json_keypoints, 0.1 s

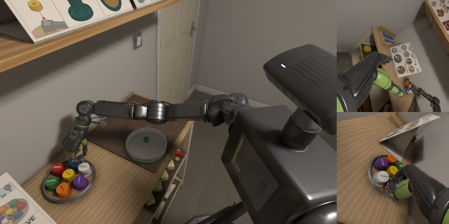R 636 -347 79, 0 1 -100, 64 77 1, 12, tips 16 29 124, 16 66 125, 7 45 63, -11 43 56, -22 41 51. L 393 306 299, 45 -89 -9, -84 -45 30, 96, tips 15 12 123, 21 -106 124, 4 -106 125, -13 -107 122, -28 -104 102. Base. Camera 404 241 795, -19 -74 -64, -98 21 4
{"right": {"points": [635.5, -348.4, 199.3, 625.9, -359.6, 79.1, 646.2, -335.1, 79.4], "thumb": [15.9, 28.7, 124.1], "index": [15.8, 66.4, 125.2], "middle": [6.5, 44.7, 62.9], "ring": [-10.5, 42.8, 56.2], "little": [-21.9, 41.4, 51.1]}, "left": {"points": [339.1, 412.3, 310.5, 344.2, 279.3, 316.6, 441.5, 332.0, 281.6], "thumb": [15.0, 12.0, 123.1], "index": [21.1, -105.6, 124.2], "middle": [4.0, -106.2, 125.3], "ring": [-12.6, -106.9, 121.5], "little": [-28.2, -104.4, 102.2]}, "base": [0.0, 0.0, 0.000]}

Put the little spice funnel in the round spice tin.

{"right": {"points": [635.5, -348.2, 197.8, 629.7, -355.0, 77.7, 642.5, -339.7, 77.9], "thumb": [17.1, 39.7, 121.1], "index": [17.1, 55.1, 122.3], "middle": [6.5, 44.2, 63.5], "ring": [-10.3, 42.7, 56.0], "little": [-21.0, 40.6, 51.8]}, "left": {"points": [338.9, 412.6, 310.4, 344.0, 279.6, 316.5, 441.3, 332.2, 281.6]}}
